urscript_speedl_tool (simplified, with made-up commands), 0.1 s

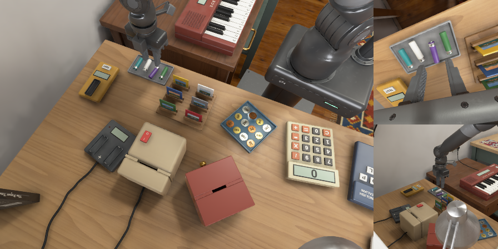R -108 547 457, 0 100 0, 86 0 -50, 35. Camera 633, 1 92 39, 100 -1 0

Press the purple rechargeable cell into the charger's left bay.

speedl(in_tool([0.001, -0.008, 0.123, 0.00, 0.00, 0.00]), a=5)
rq_move(213)
